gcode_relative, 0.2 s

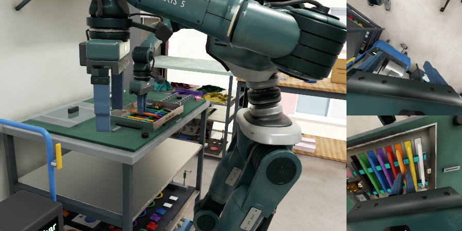R 377 -181 894, 0 0 -100, 39 92 0, 9. L 360 478 1089, 0 0 -100, 0 100 0, 110. Base. Camera 255 996 1251, 0 -95 -30, -100 -2 4

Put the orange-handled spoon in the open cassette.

T1 G91 G1 X0.1 Y0.1 Z-4.2 A0.0 B0.0 C0.0 S0.0
